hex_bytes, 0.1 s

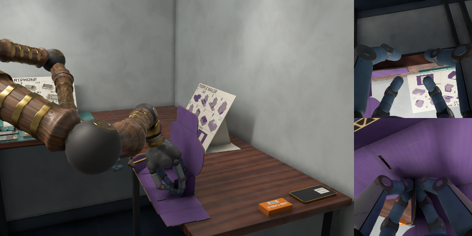R 6 517 1007, 39 92 -1, 68 -28 68, 1, tips 0 -9 176, 11 3 177, 0 12 177, -10 0 177. L -230 521 1307, 67 66 34, -71 42 57, 66, tips 0 43 179, 43 0 178, 0 -43 179, -43 0 179. Base. Camera 538, 0 25 97, 100 -1 0

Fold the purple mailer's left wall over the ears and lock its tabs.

8097FC809800800800FFF8008008008008008008008008008008008007E77DF83A800800800A94800800800800800800800800800800800800800800800
